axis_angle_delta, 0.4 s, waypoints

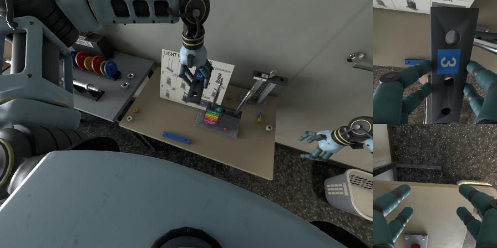R 444 -439 162, 0 0 -100, -100 -7 0, 64, tips 19 -40 131, 19 40 131, -19 40 131, -19 -41 131. L 463 120 365, 1 -6 -100, 10 -99 6, 43, tips 19 49 131, 19 -10 131, -19 -10 131, -19 49 132. Base. Camera 114 21 716, 42 15 -90, 34 -94 0

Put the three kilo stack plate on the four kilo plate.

right position: 0.0 0.0 0.0; rotation: 0.92 -0.40 -0.01 0.1; thumb: 0.0 0.0 0.0; index: 0.0 0.1 0.0; middle: 0.0 0.1 0.0; ring: 0.0 0.0 0.0
left position: 1.4 -7.6 4.8; rotation: -0.01 0.00 1.00 28.7; gripper: 2.8; thumb: 0.0 -3.7 -0.5; index: 0.0 4.0 -3.3; middle: 0.0 4.0 -3.4; ring: 0.0 -5.4 -1.4
base: 0.0 0.0 0.0
